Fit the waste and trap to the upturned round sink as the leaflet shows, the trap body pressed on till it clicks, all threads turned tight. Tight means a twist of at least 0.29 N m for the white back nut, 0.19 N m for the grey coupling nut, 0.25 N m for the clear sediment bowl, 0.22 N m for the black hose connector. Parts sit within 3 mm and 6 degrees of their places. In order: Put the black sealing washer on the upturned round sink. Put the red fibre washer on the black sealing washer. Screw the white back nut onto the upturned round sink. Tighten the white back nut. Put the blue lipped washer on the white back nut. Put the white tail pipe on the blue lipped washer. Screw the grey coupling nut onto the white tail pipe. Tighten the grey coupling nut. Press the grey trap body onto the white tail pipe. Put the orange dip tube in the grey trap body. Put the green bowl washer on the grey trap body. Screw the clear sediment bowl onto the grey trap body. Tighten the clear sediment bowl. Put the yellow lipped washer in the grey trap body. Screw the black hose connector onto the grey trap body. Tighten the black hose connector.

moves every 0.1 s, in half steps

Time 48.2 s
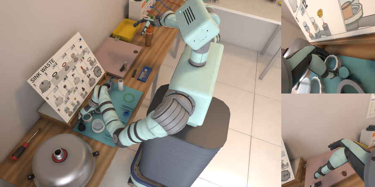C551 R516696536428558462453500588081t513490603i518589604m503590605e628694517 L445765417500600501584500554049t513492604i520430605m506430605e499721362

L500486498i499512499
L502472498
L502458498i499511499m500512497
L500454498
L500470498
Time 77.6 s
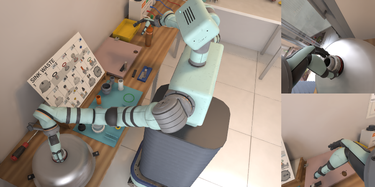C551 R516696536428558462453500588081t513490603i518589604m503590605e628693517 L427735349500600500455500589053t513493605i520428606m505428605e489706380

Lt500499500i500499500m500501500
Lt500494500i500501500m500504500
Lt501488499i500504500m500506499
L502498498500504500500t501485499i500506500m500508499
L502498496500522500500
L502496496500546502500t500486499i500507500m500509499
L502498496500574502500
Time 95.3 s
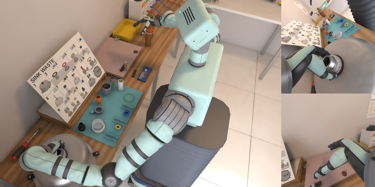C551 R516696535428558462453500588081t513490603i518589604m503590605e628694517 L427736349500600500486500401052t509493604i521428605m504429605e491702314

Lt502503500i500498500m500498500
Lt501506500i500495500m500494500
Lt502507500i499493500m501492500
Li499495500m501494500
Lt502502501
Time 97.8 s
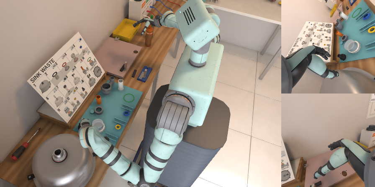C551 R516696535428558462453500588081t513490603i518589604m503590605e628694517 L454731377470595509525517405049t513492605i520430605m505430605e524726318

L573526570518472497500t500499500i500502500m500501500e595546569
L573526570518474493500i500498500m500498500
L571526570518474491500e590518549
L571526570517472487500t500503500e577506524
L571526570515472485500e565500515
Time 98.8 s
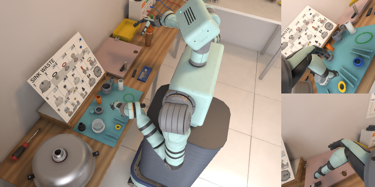C551 R516696536428558462453500588081t513490603i518589604m503590605e628694517 L492746416491599511576514436050t513492605i520430605m505429605e557734342

L553524559485476479500e491504554
L546530548487480485500e486502537
L536534536488486491500e481502519
L519522519e486502509
L506506504500498498500e496502504
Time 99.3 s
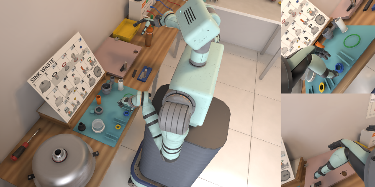C551 R516696536428558462453500588081t513490603i518589604m503590605e628694517 L501754426499600501584501446050t513492605i520430605m505429605e553735351

Le500500502
hold
L500502498
L500518496498500500500e481502485
L500534496e463504472
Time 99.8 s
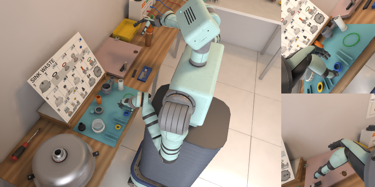C551 R516696536428557462453500588081t513490603i518589604m503590605e628694517 L501757426500600500585500447050t513492605i520430605m505429605e552735350

L500542496e458502468
L498540496500500498500e459500472
L500530498e467498480
L502520498e475498487
L500508498
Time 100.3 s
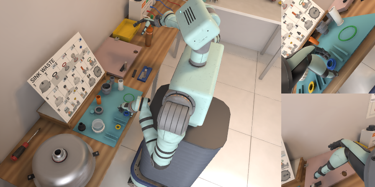C551 R516696536428558462453500588081t513490603i518589604m503590605e628693517 L501765426500600500585500447050t513492605i520430605m505429605e542735343

L500500498
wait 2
Lt500495500i500505500m500505500
hold
Li500505500m500505500
Lt500496500i500505500m500505500
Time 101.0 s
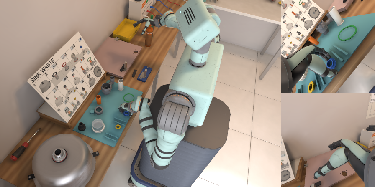C551 R516696536428558462453500588081t513490603i518589604m503590605e628694517 L501766426500600500585500447041t513488605i520434605m505434605e542735343

Lt500496500i500505500m500505500
Lt500496500i500505500m500505500
Lt500496500i500505500m500505500
Lt500500499i500505500m500505500
Lt500497500i500501500m500501500
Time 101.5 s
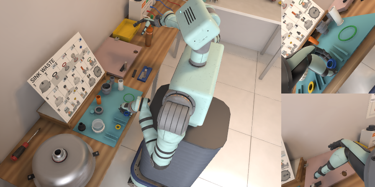C551 R516696536428558462453500588081t513490603i518589604m503590605e628693517 L501766426500600500585500447033t513486605i520440606m505441606e542735343

Lt500492499i500502500m500501499
Lt501487498i499503499m500502498
Lt501487498i499504499m500504498
L500492498i499507498m500507498e492500500
L500480498e482500499
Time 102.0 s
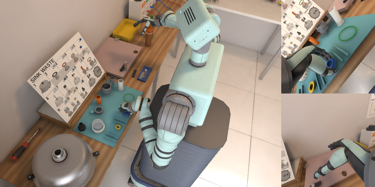C551 R516696536428558462453500588081t513490603i518589604m503590605e628694517 L501765426500600500585500447030t513483605i520439605m505440605e541735342

L500464498e484500503
L500454498t501488498m500506499
L500460498
hold
L502494498
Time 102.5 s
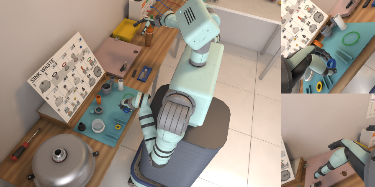C551 R516696536428558462453500588081t513490603i518589604m503590605e628694517 L501757425500600500585500447030t513483605i520440605m505441605e540735344

hold
hold
L475486475e473496477
L451474449502500498500e462492458
L439468437504500496500e466490452
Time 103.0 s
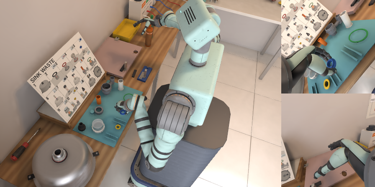C551 R516696536428557462453500588081t513490603i518589604m503590605e628693517 L496754420501600501585500447030t513483605i520440605m505441605e536734340

L435466431504500498500
L433464431504500498500
L433464431504500498500
L435464431504500498500
L435464431504500498500
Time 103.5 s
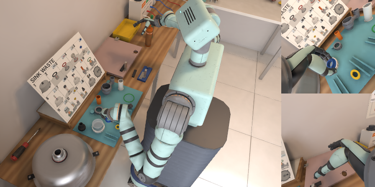C551 R516696536428557462453500588081t513490603i518589604m503590605e628694517 L476744400504600506584500446030t513483605i520440605m505441605e527730326

L433466431502500498500
L434466429502500496500e453456438
L434464429504500496500e455448434
L433464431504498498500
L433464431504498498500
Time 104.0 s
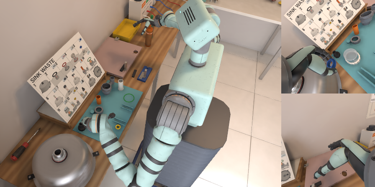C551 R516696535428558462453500588081t513490603i518589604m503590605e628694517 L459736382507599509584499446030t513483605i520440605m505441605e517718310

L435464431504500498500
L435464431
L435464431502500498500e477468477
L435464431504498498500e477472485
L435466431504498498500e477470487
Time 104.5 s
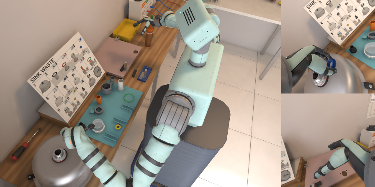C551 R516696535428558462453500588081t513490603i518589604m503590605e628694517 L439725361509599513584499446030t513483605i520440605m505441605e510708302

L435470433504500498500e474470491
L439480437e474476497
L456504452502500500500e486492505
L474524469e497508510
L489518485
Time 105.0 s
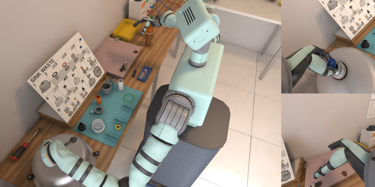C551 R516696535428558462453500588081t513490603i518589604m503590605e628693517 L426726348511598516584500446030t513483605i520440605m505441605e505704302

hold
L502498500
hold
hold
hold
L504502500
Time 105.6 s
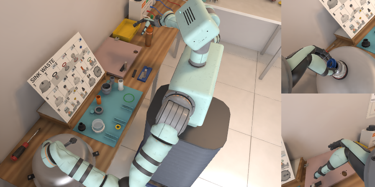C551 R516696535428558462453500588081t513490603i518589604m503590605e628694517 L426726348510598515584500446030t513483605i520440605m505441605e505704302

L504508500t500488497
L502508500
L502504498
L502502498
L502502498498500500500
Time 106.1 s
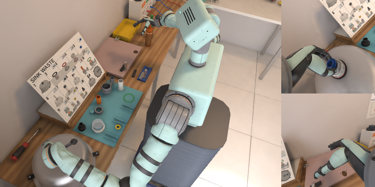C551 R516696535428558462453500588081t513490603i518589604m503590605e628694517 L427729348510598515584500446030t513483604i520440605m505440605e506705302

L502502500494500504500
L502500502490500507500
L504498502486500509500
L504498502483500511500
L504498502490500507500
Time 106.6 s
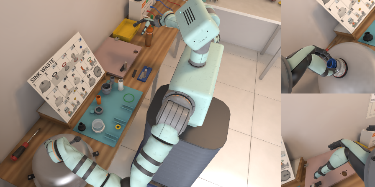C551 R516696535428558462453500588081t513490603i518589604m503590605e628694517 L427729349503600504584500446030t513483604i520440605m505441605e507705302

hold
hold
Lt500491499i499504500m500504499
Lt500497500i500501500m500502500
Lt500501500i500499500m500499500
Lt500501500m500499500
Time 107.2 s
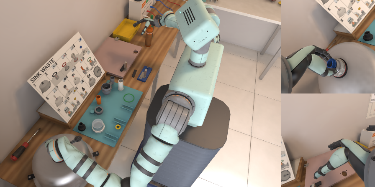C551 R516696535428558462453500588081t513490603i518589604m503590605e628694517 L427729349503600503584500446032t513484605i520440605m505440606e507706302

Lt500502500i500498500m500498500
Lt500502500i500498500m500497500
Lt500505500i500494500m500493500
Li500494500m500493500
Lt500503500i500495500
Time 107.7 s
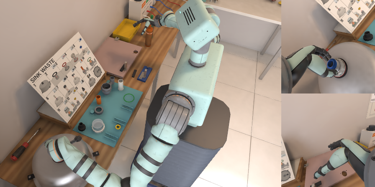C551 R516696535428558462453500588081t513490603i518589604m503590605e628694517 L427729349503600503584500446040t513488605i520435605m505435606e507706302

hold
hold
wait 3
L502494498
L502480498
L500462498
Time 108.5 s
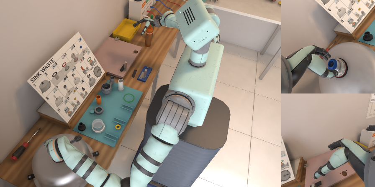C551 R516696535428558462453500588081t513490603i518589604m503590605e628694517 L427728349503600503584500446046t513490605i520432605m505431606e507705301

L500448498e484478493
L500444498
L500462498
hold
hold
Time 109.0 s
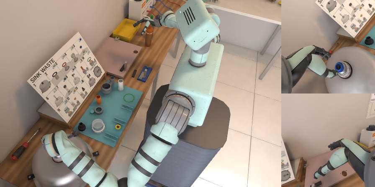C551 R516696535428558462453500588081t513490603i518589604m503590605e628694517 L427718348503600503584500446046t513490605i520432605m505431606e504700300

hold
L519502525503494510500i500499500
L535508550509490522500
L545510564515490527500e553568525
L548510571521488525500e558574539
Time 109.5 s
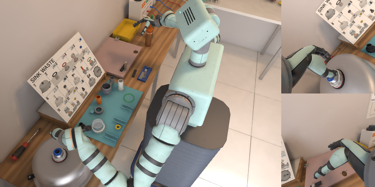C551 R516696535428558462453500588081t513490603i518589604m503590605e628694517 L433720360486598511587517453046t513490605i520431605m505431606e511709302

L550512577525488521500e562574549
L552514579527490517500e565570557
L552514581529490512500
L552514581532490506500
L552514581530492496500
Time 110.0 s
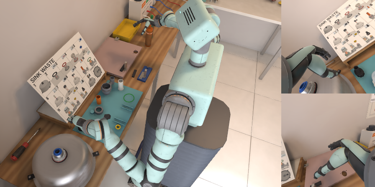C551 R516696535428558462453500588081t513490603i518589604m503590605e628694517 L447724383473590534588537470046t513490605i520431605m505431606e528727319

L550514583527492487500
L548514583523492481500
L548514583521492479500e526520569
L550514583519490477500e512510547
L550514583517488477500e497504528
